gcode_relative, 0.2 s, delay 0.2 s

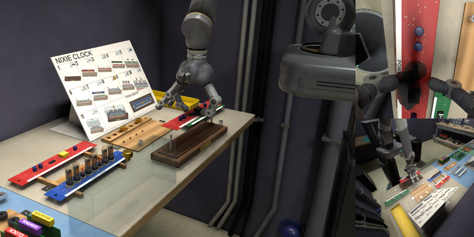R 418 -28 118, 0 0 -100, 97 -26 0, 45, tips 0 -37 159, 30 115 165, 0 32 161, -30 111 168. Base. Camera 135 1078 541, 27 -89 -36, -95 -30 3

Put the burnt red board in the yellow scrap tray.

G91 G1 X-1.3 Y-36.4 Z2.7 A0.3 B0.1 C-7.8 S29.9
